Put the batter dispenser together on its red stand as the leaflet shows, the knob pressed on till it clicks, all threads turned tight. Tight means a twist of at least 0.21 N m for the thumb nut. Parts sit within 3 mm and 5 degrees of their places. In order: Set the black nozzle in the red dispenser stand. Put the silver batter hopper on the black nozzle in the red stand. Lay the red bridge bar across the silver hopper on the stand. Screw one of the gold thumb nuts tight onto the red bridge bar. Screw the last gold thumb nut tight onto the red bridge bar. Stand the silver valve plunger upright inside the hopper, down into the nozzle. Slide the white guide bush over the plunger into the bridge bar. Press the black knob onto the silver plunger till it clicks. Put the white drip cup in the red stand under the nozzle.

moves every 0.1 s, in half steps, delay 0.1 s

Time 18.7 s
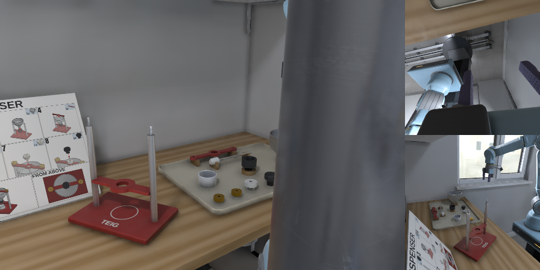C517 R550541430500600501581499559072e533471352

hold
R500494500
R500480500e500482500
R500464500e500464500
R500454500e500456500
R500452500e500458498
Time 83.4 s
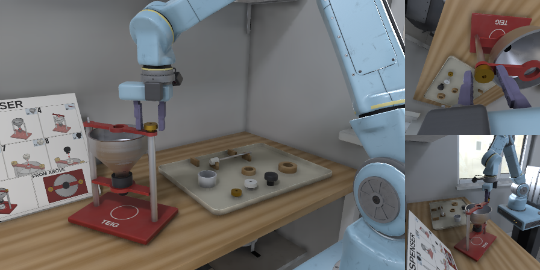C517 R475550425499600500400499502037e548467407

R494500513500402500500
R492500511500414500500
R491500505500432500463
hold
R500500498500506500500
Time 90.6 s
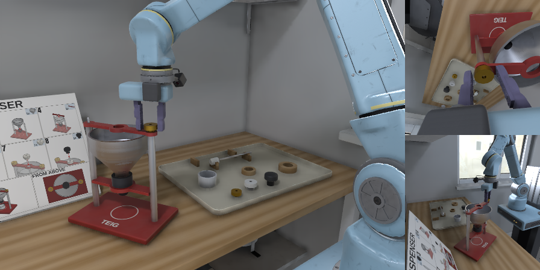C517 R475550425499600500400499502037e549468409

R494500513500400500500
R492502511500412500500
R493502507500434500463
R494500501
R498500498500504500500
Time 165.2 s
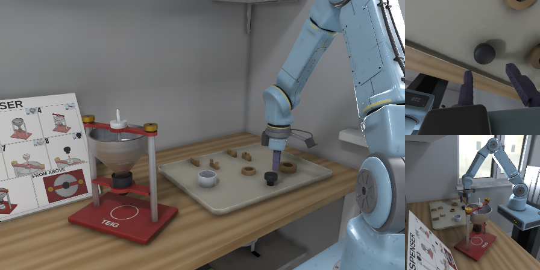C517 R550595473500600500530500595052e573479431

R489538506
R497538504502500500495
R502528502
R501512504
R501504504
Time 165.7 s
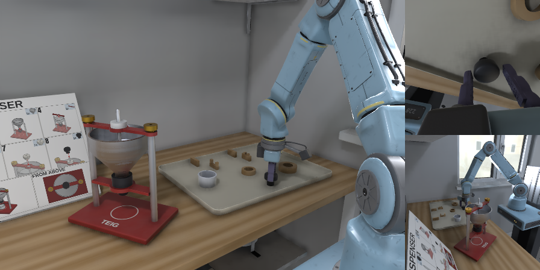C517 R548603475500600500530500595047e570484436

hold
hold
R500498500500500500460
R500498500500500500460
R500500500500500500460
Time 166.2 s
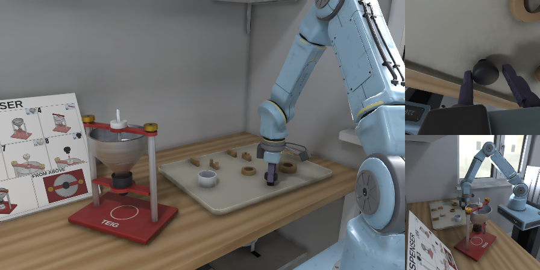C517 R548603475500600500530500595040e570484436

R500500500500500500490
R500500500500500500490
R500500500500500500490
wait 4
R498480500
R492458497
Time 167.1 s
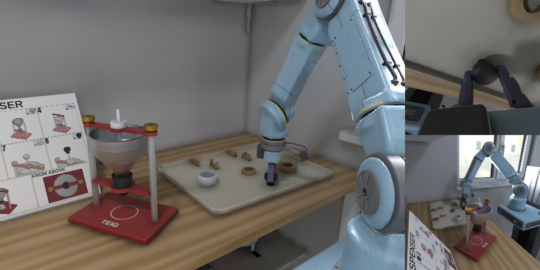C517 R548603475500600500530500595038e570484437

R468438483500498500500
R440428470500496500500
R419422461500494498500
R412418456498494500500
R408416453498494500500
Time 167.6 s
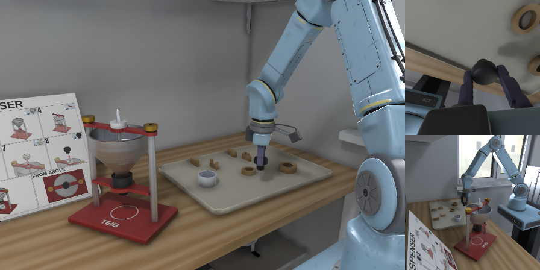C517 R534584468500600501527499596038e564472421

R410418456500494500500
R408418455500494500500
R410418456498494500500
R410418456498494500500e481486465
R408416455500492500500e480490471
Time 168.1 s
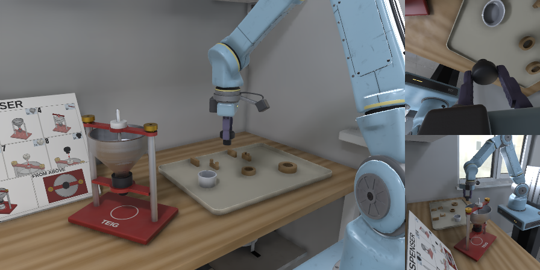C517 R509561456500600500522500598038e557465408

R410418456500494500500
R408418455500494502500
R410422456500494502500
R406422455500494500500
R400436452500494500500
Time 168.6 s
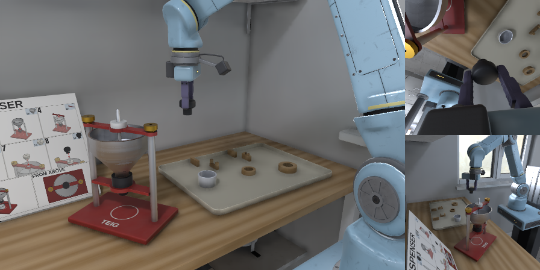C517 R483538444500600501516499599038e549465403

R393452449498494500500
R393474447498494500500
R400490452500494500500
R425502464
R451506476500498500500
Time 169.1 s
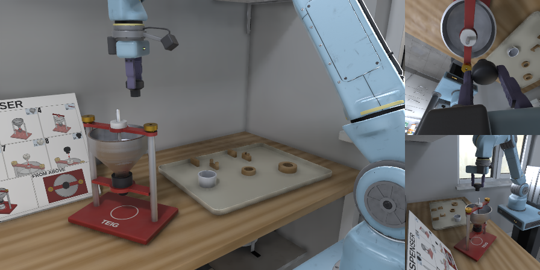C517 R458529432500600500511500599038e534471404

R476504488500498502500
hold
hold
hold
R500502500
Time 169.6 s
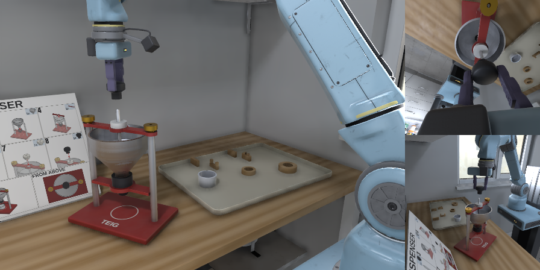C517 R451530429499600500510500600038e529474404

R500506500
R500510500
R500512502
R500510502502500500500
R500510502
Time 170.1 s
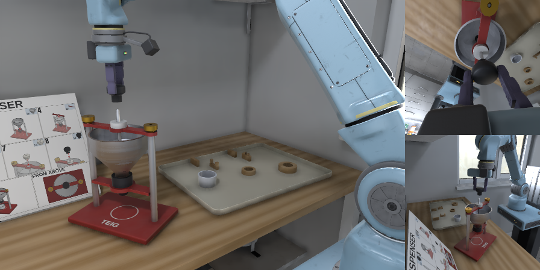C517 R451532429499600500510500600038e529474405

R500510500
R500512500
R500512500
R500512500
R500510500
